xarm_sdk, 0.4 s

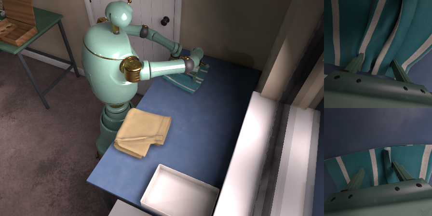R 592 -145 24, 6 -8 -99, -78 -62 1, 80. L 482 -10 21, 0 0 -100, -79 -61 0, 80. Base. Camera -271 -1247 1338, 29 56 -77, 89 -46 0
right.set_servo_cartesian([591.5, -144.6, 23.6, 179.5, -5.8, -51.7])
right.set_gripper_position(615)
left.set_servo_cartesian([481.9, -9.5, 21.4, 179.9, -0.2, -52.0])
left.set_gripper_position(615)
base.move(0.0, 0.0, 0.0)

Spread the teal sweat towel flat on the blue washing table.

right.set_servo_cartesian([591.6, -144.6, 23.6, 179.5, -5.8, -51.7])
left.set_servo_cartesian([475.2, -13.8, 20.9, 179.9, -0.2, -52.0])
